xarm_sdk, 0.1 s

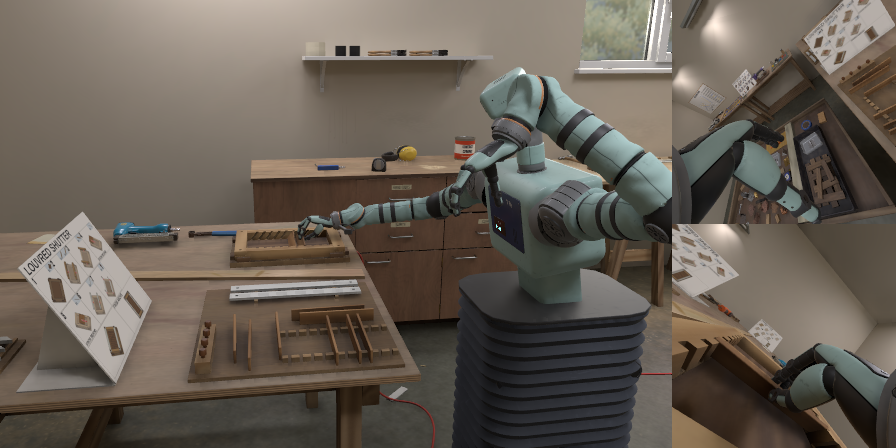R 573 -598 850, 66 2 -75, 75 -11 65, 1, tips 13 32 104, 21 44 106, 6 47 105. L 342 373 1200, 0 0 -100, -94 -34 1, 81, tips 13 10 103, 18 -89 104, 3 -90 105. Base. Camera 709 1282 1441, -13 -95 -28, -99 13 0
right.set_servo_cartesian([573.0, -598.0, 850.3, 138.9, -5.1, 85.7])
right.set_gripper_position(13)
right.move_thumb(13.0, 31.6, 104.3)
right.move_index(20.9, 44.4, 105.9)
right.move_middle(5.9, 46.6, 104.6)
left.set_servo_cartesian([342.4, 373.1, 1200.3, 179.7, 0.0, -70.2])
left.set_gripper_position(850)
left.move_thumb(12.7, 10.3, 103.3)
left.move_index(17.8, -89.1, 104.3)
left.move_middle(3.4, -89.5, 105.2)
base.move(0.0, 0.0, 0.0)

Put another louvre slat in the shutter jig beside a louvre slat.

right.set_servo_cartesian([576.0, -597.7, 847.4, 138.9, -5.0, 85.6])
right.set_gripper_position(0)
right.move_thumb(16.0, 44.7, 99.4)
right.move_index(18.3, 37.3, 102.9)
right.move_middle(5.1, 41.1, 102.0)
left.set_servo_cartesian([342.4, 372.9, 1200.3, 179.7, -0.1, -70.2])
